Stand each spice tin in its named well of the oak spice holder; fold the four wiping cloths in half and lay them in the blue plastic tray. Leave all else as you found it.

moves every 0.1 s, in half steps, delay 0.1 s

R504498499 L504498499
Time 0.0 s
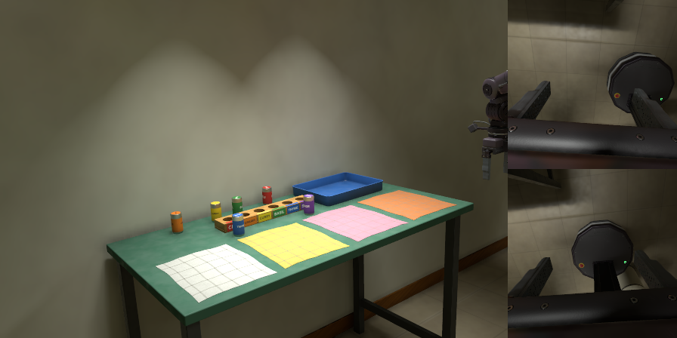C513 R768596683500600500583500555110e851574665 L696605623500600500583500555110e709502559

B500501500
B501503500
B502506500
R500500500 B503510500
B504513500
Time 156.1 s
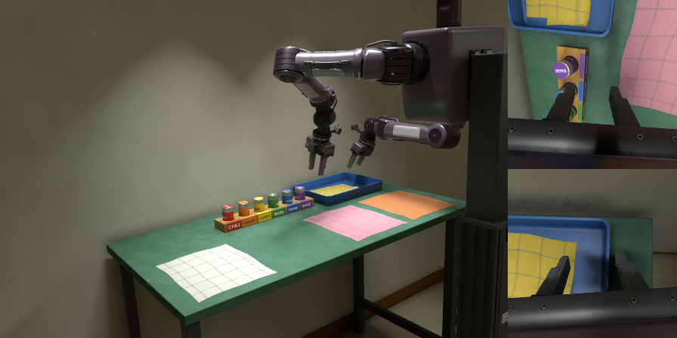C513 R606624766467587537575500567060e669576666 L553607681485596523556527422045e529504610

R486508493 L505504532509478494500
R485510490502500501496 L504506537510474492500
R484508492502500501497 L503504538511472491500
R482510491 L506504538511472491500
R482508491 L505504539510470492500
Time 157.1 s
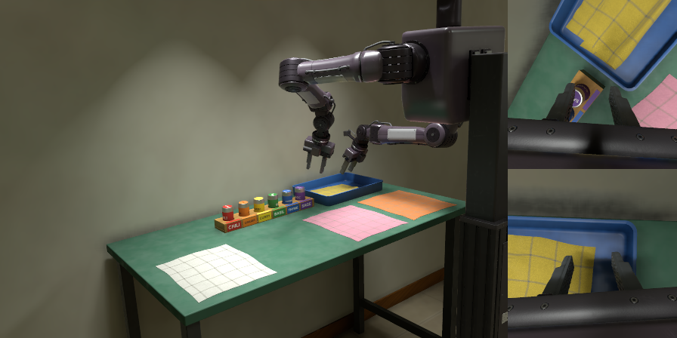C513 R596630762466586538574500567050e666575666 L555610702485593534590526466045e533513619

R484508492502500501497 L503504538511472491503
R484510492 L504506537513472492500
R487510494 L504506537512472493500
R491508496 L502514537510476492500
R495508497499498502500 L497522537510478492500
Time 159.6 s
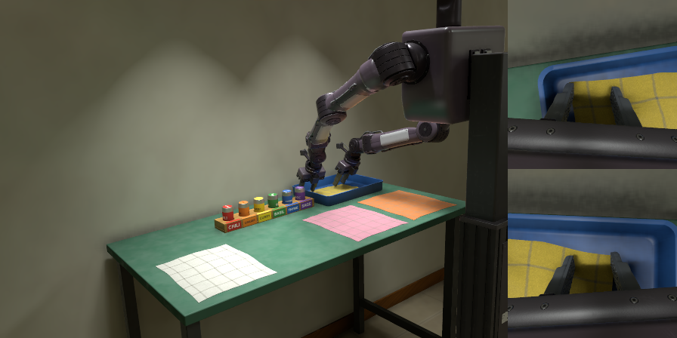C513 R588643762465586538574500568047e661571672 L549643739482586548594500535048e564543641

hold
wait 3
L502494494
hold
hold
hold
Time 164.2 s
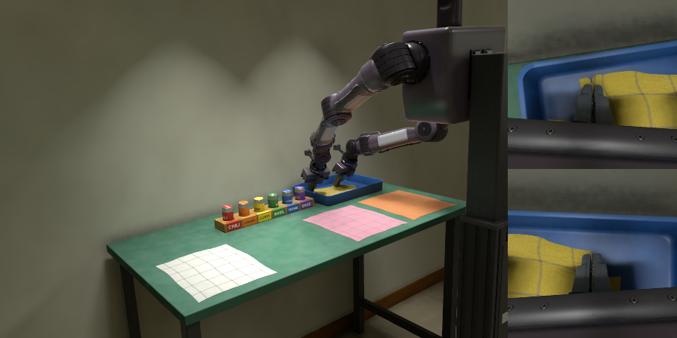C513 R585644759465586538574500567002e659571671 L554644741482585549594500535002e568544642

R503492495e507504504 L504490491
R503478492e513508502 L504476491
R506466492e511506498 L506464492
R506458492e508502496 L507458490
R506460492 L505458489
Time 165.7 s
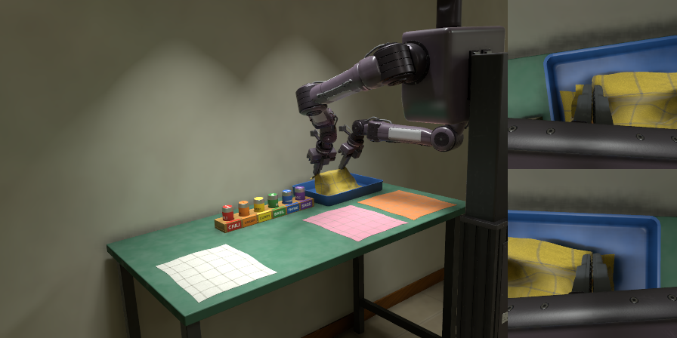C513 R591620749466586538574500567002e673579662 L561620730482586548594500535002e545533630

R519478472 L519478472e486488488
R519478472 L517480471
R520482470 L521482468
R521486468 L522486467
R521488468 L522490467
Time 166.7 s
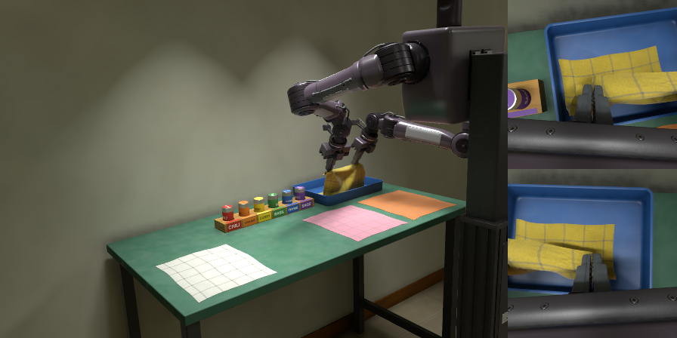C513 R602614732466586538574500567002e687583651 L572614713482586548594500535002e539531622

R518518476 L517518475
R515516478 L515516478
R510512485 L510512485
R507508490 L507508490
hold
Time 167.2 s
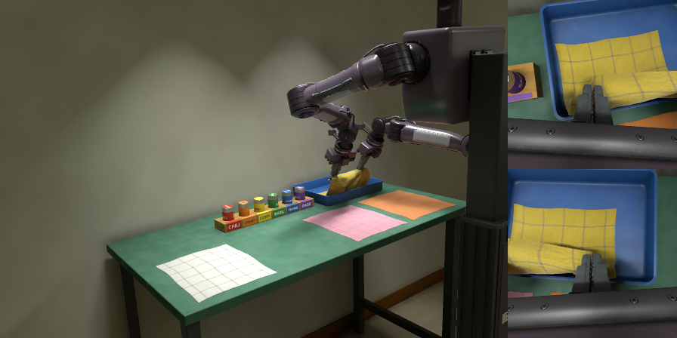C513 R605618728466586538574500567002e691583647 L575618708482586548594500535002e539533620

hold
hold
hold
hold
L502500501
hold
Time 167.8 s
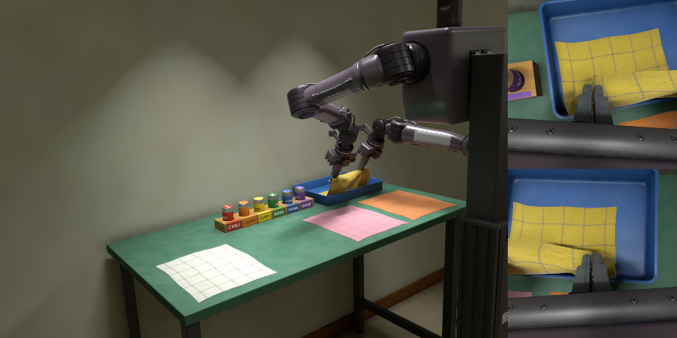C513 R605618728466586538574500568002e692583647 L575619708482586548594500535002e539534621

hold
L501498498
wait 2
R499498502 L499498502
R496500507 L496500507
R490502515 L491500513
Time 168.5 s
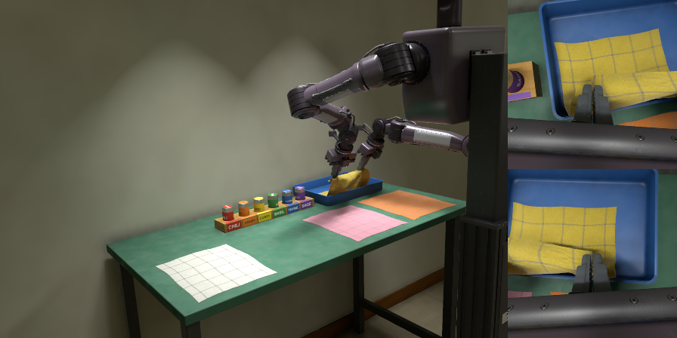C513 R605618728466586538574500567002e691583648 L575619709482586548594500535002e539534621

R487502520 L485500519
R484502523501500503500 L483502522
R483504525 L484506520502500501500
R484508523 L485510519
R485508522 L487512520e510498517
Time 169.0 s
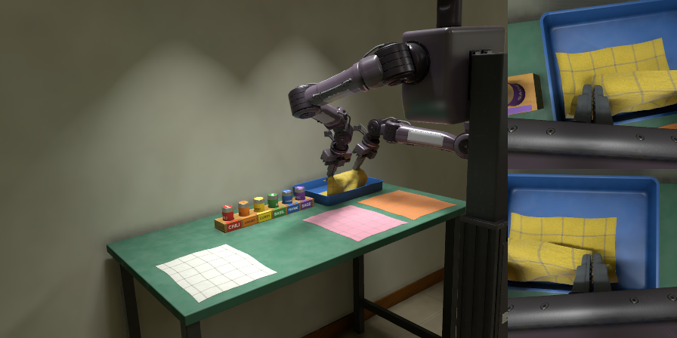C513 R601620734465585538574500568002e684582651 L571620714481585549594500535002e540534623

R485512522 L487512520
R485512522 L485512519
R485514522 L486514517
R487514520 L486514517
R488516518 L487518515
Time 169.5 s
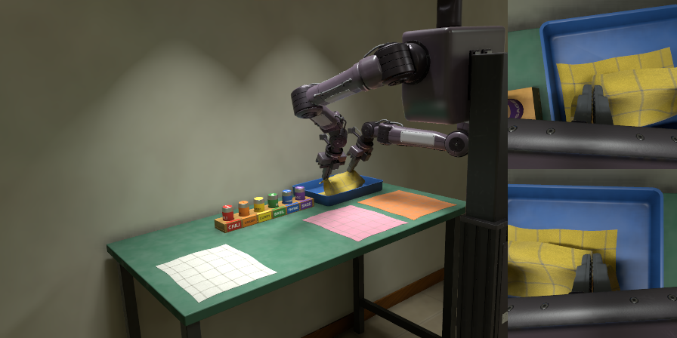C513 R596624741465585538574500568002e678581655 L566624720481585549594500535002e543535626

R489520517 L490520515
R488520518 L490520515
R489520517 L488518514
R489520517 L490520515
R490522515 L491522513
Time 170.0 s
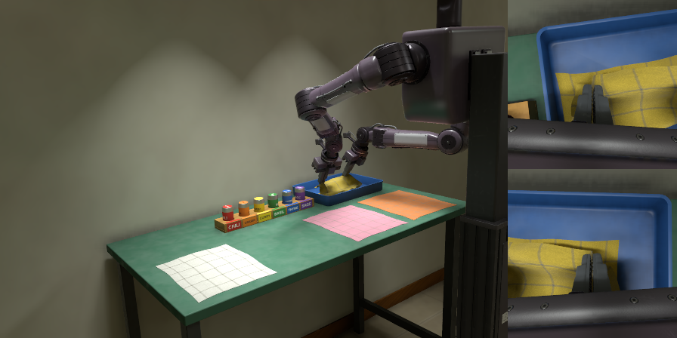C513 R592630747465585538574500568002e674579659 L563631726481585549594500535002e547537629

R491522513 L491522511
R492524512 L491522511
R491526511 L492522509
R492526509 L494524508
R494522506 L494522506e520508516
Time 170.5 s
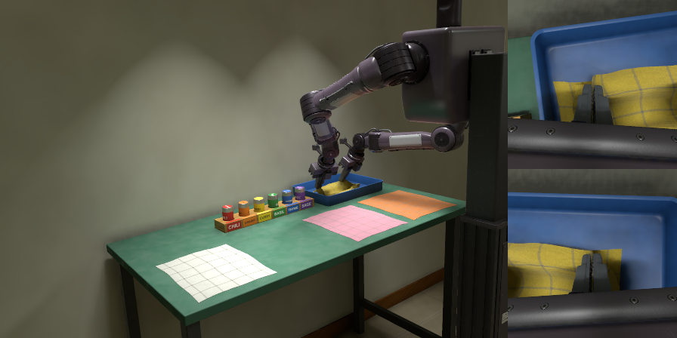C513 R589638750465585538574500568002e670578663 L560638729481585549594500535002e551541632

R498520503 L496518502
R499514502 L497512501
R498508499 L500508500
hold
hold
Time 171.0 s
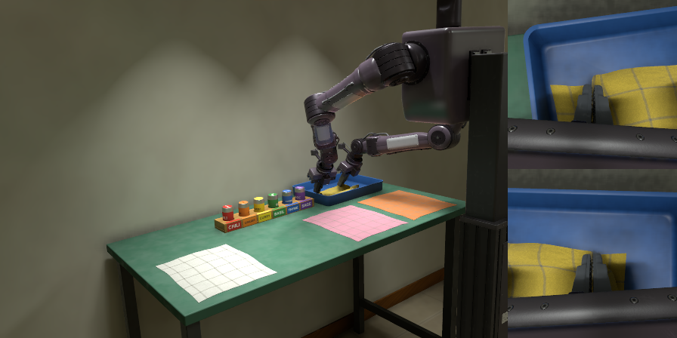C513 R588642751465585538574500567002e669577665 L559642730481585549594500535002e553542633

hold
hold
R500500500 L501500498
L500500500
hold
R500498500 L500498500
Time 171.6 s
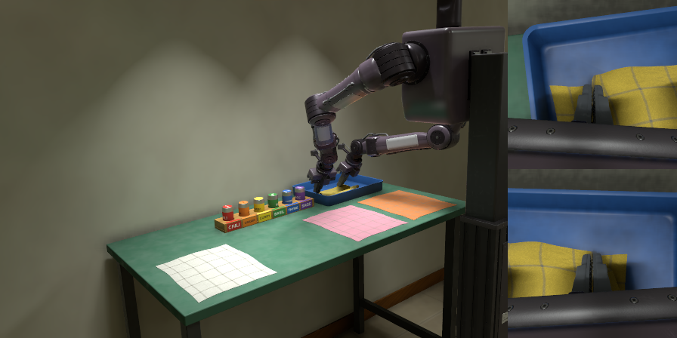C513 R588642751465585538574500567002e668577665 L559642730481585549594500535002e554542633

R500500500
R500500500 L501500498
L501502498
hold
L501500498
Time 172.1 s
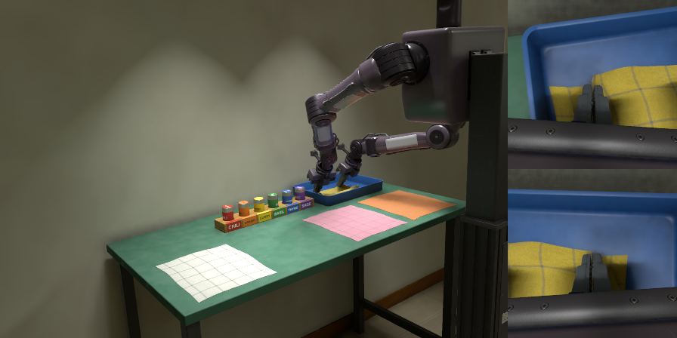C513 R587642752465585538574500567002e668576666 L559643731481585549594500535002e554542634

R503498499500500500510 L501498498500500500510
R504496501500500500506 L499494497500500500505
R506496502500500500510 L498494496500500500508
R508500503 L496498495
R508500503500500500515 L494500494500500500511
R505500503 L496502495
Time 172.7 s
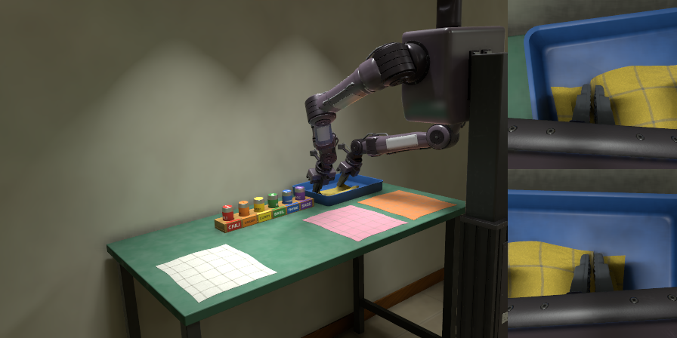C513 R588642753465586538574500567017e668577666 L558642730481585549594500535016e554542633

R505500503500500500506 L496502495500500500505
R508498503 L498502496
R508498503500500500506 L495500497500500500505
R506500502
R506500502502500501506 L496500495500500500505
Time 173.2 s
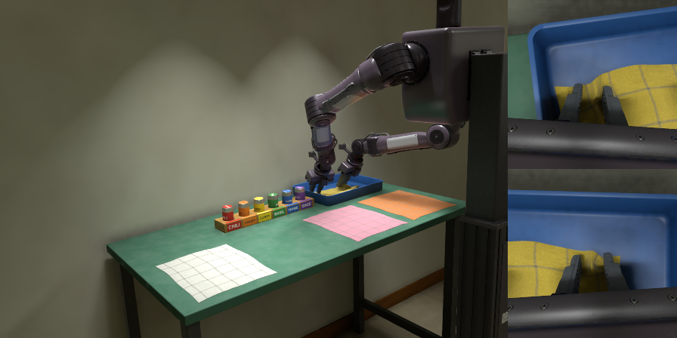C513 R590642754465586538574500568029e669576666 L557643730482586548594500535026e554543633

R506500502 L496500495
R508498503500500500506 L496498495500500500506
R505498503 L495500497
R505500503501500498506 L497500498500500500505
R506500502 L498500496
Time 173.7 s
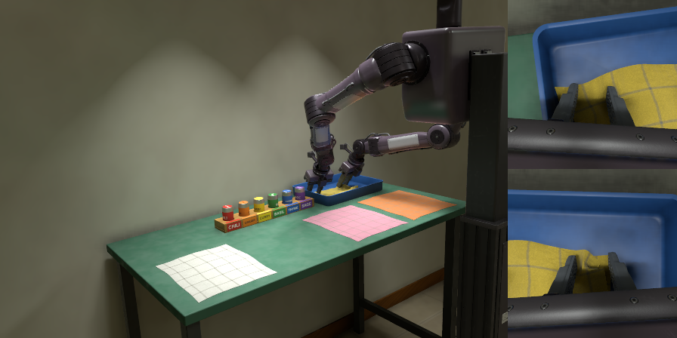C513 R591643755465585538574500568047e669576667 L555643729482586549594500535042e553542632

R506500502500500500500 L498500496
hold
R501498498
hold
hold
R501494498 L501496496
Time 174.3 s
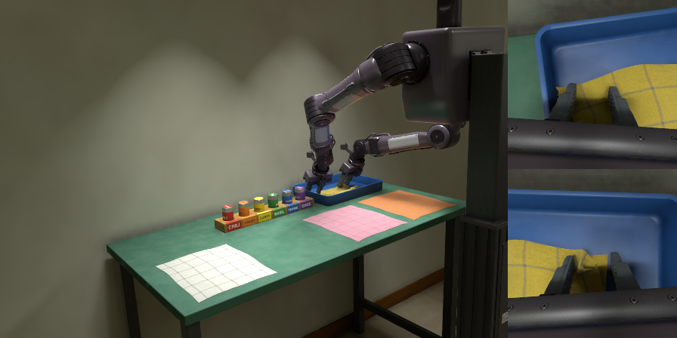C513 R592643756465585538574500568047e669576667 L555643729482586549594500535042e553542632

R502488497 L502488497
R503480495 L503478495
R504472493 L506470494
R506468492 L506466492
R507468490500500500504 L507462490500500500506
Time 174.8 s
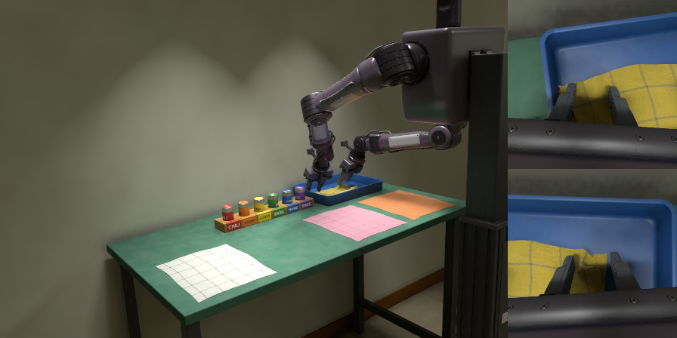C513 R592637755465585539574500568047e671578665 L556638728482586548594500535042e549540630

R516464484499500497500 L505456475497498501500
R527458475499498494508 L506450458494498501513e469472482
R535456466497498493500 L506446448493498503500e467468478
R536458464498500492500 L507450447493500503509
R531468472499500494500 L505462460494500501500
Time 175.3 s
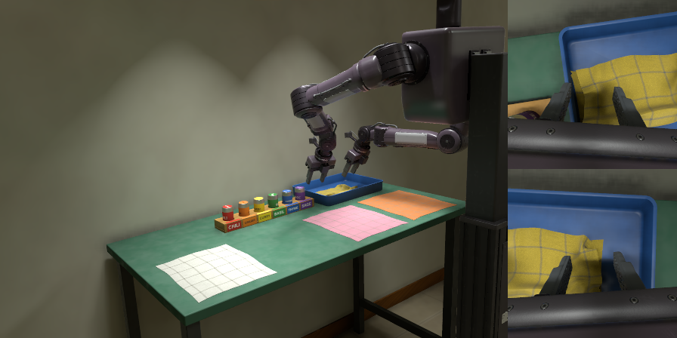C513 R599627748469588537573497568055e678580660 L557625717480587545593503536058e540533623

R518480483499500497500 L502476475
R509490494499500497500 L502490489497498501500
R504498498498500499503
hold
R501498498
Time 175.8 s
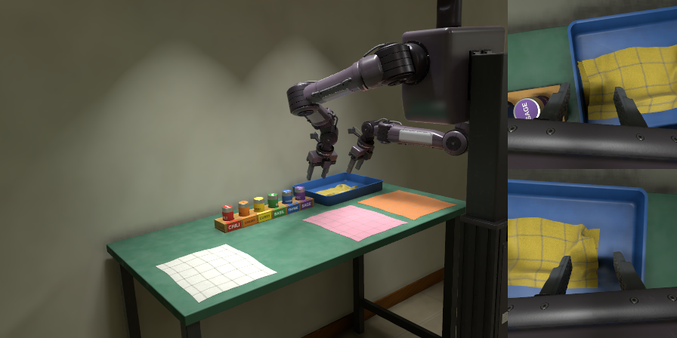C513 R602624746471588536573496568055e680581659 L557622715479588543593504537058e539532622

hold
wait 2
L501498498
hold
hold
R501496488501496498500 L502494489499504502500
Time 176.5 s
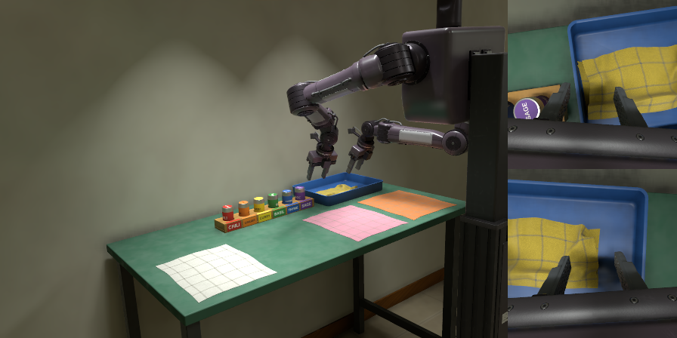C513 R602624746470588536573496568058e680581659 L557622714479588543593504537058e539532622

R497492476502490494500 L502492479496508502500
R495488458501484491500 L501486462491514503500
R492482444501480488497 L500480450487520505497
R493480435501476484500 L502476443486524507500
R491480434501474484500 L501478441486526507500e483472482
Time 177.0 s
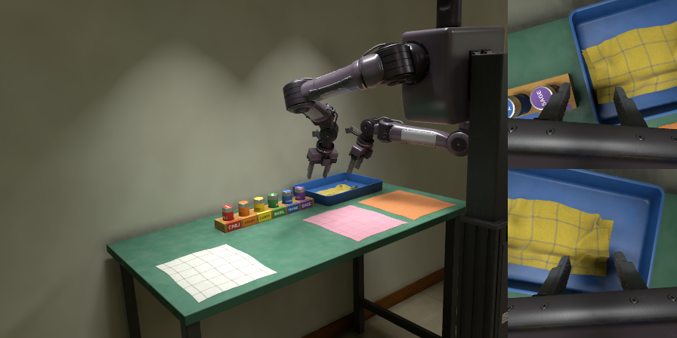C513 R599620734474591533560489579058e685582660 L557618704482591538597511522058e534528616

R491484434500472486500 L500484442486526507500
R490488436500472486500 L499490444487526505500
R490496440499472487500 L496500445486526503500
R489504442497472491500 L494508445487526501500
R490510443495472489500 L492514447490528501500
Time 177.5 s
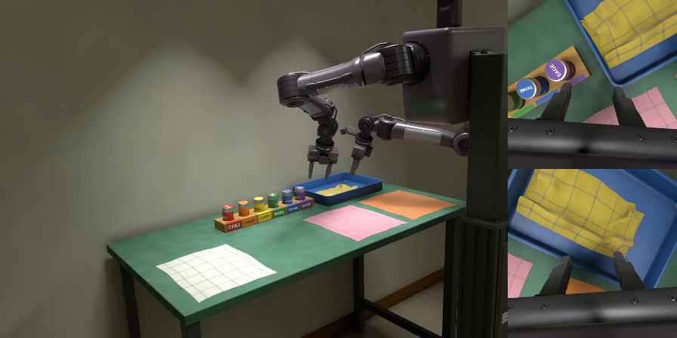C513 R596619717477594526536483592055e688582660 L556616689487594530599516495055e530522608

R489512444495472489500 L492514447490528501500
R489512444495472489500 L494514448488528499500
R491512446495472489500 L493512449488528499500
R492512447495472489500 L492514447489526502500e492488476
R494512445497472491500 L492514447489526502500
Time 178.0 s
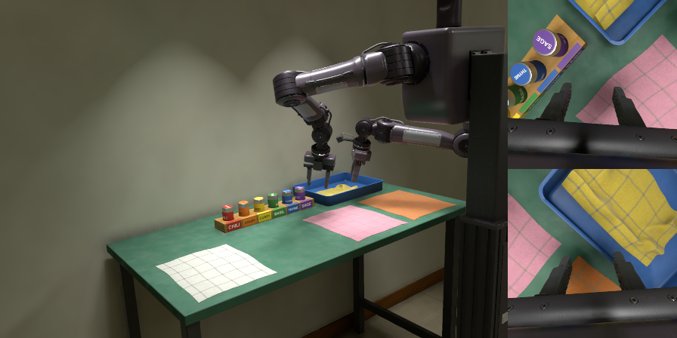C513 R593622702482597516508485599055e686582656 L553621674493597523593514467055e527520599

R492510444497472491500 L492512447490528501500
R491512446495472489500 L495512446488528499500
R492512447495472489500 L492512447488528499500
R492512447495472489500 L492514447490528501500
R492510447495472489500 L492514447489528502500
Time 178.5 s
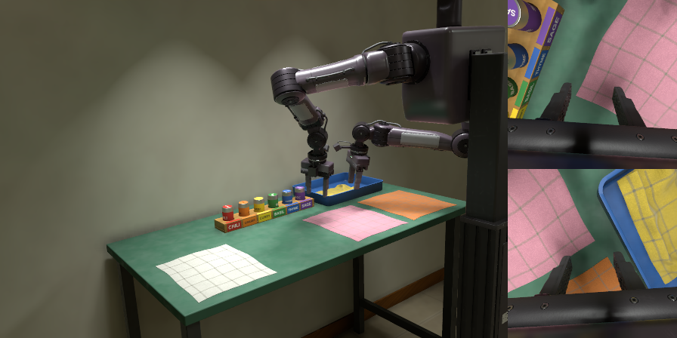C513 R590626685489599508477490597055e682582654 L550625658499599513579509440055e525519591

R494510445495470489500 L494512445487526501500
R492510447497472491500 L492512447490526501500
R492512447497472491500 L491512448490528501500
R493510449494472491500 L493512449490526501500
R495510453494476491500 L494510452490524501500
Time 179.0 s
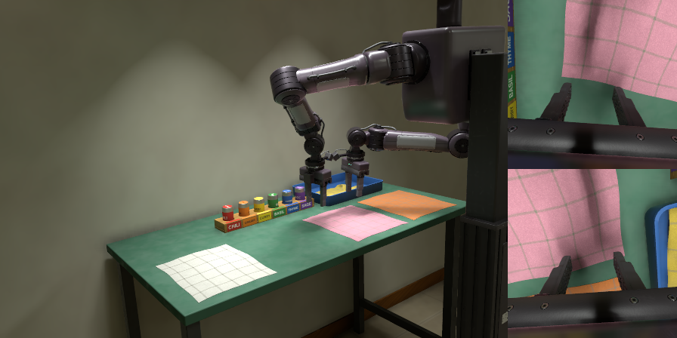C513 R587629672497600502453497588055e677581651 L548628645500600504563503422055e525518585

R496506463497482493500 L496508463492518502500e500494500
R498504477499488497500 L498504477494512501500
R501502491498494499500
L502500497
R503498499500500500500 L503498499500500500500
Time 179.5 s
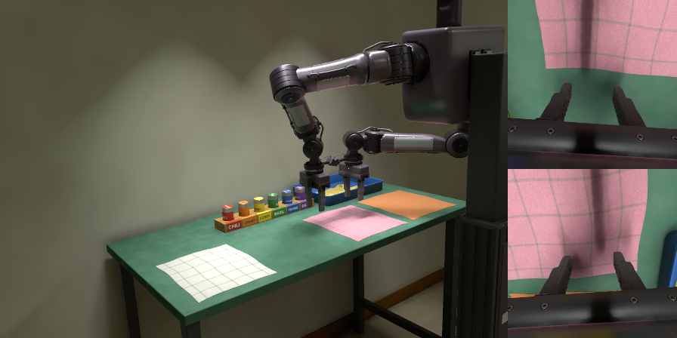C513 R586631666500600500444500583055e675581649 L547630640500600500555500417055e525517584

hold
hold
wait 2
R503498502
hold
hold
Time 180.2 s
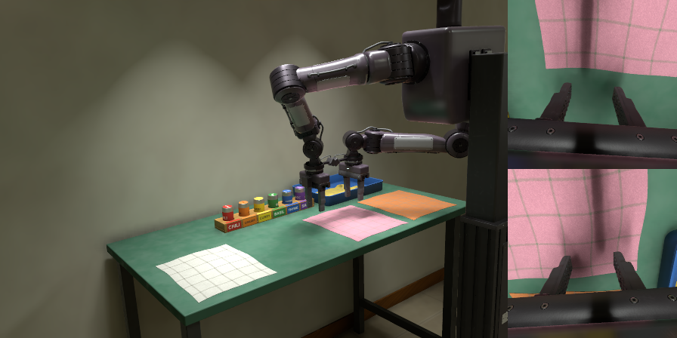C513 R586631667500600500444500583055e675581649 L547630640500600500555500417055e525517584

hold
B500501500
B499505500
B499511500
L501500498 B498517500
B497522500
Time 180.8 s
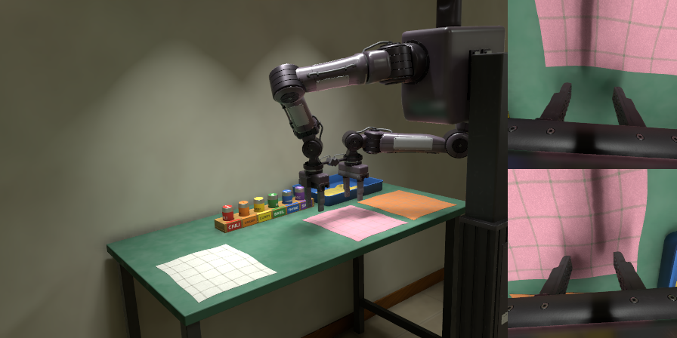C513 R585631665500600500444500583055e672581647 L545630638500600500555500416055e522517581

B496527500
B496532500
B496536500
B495541500
B494545500
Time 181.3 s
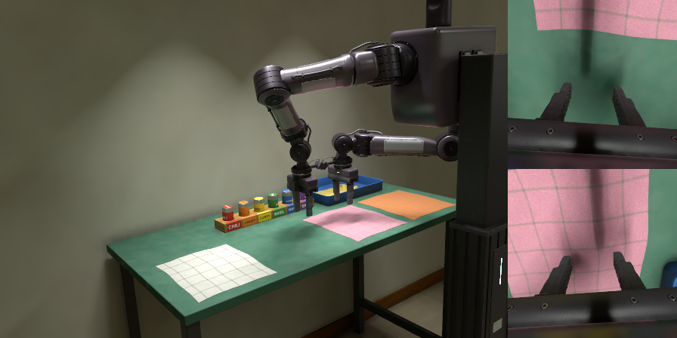C513 R571631653500600500444500583055e658581634 L532630626500600500555500417055e508517569

B494548500
B494551501
B493554501
R503500499 B493556500
B493557500
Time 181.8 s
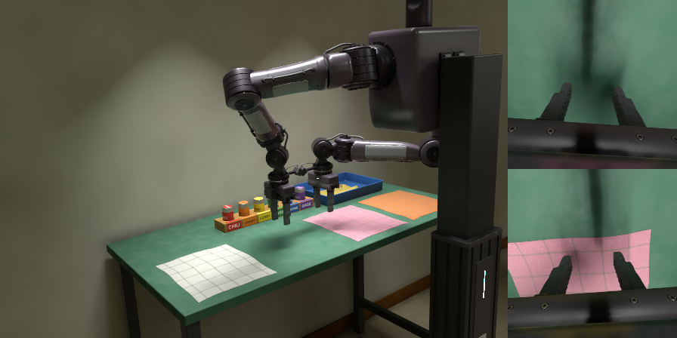C513 R547631632500600501444500583055e636581615 L508630605500600500555500417055e486517549

B493558500
L503498499 B492559500
B492559500
B493559500
B493557501
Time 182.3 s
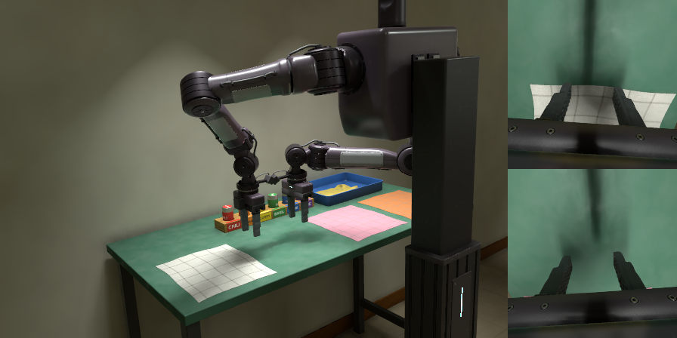C513 R525631613500600501444500583055e611581594 L486630586500600500555500417055e461517528

B493556501
B493554500
B494551500
B494548500
B494545500
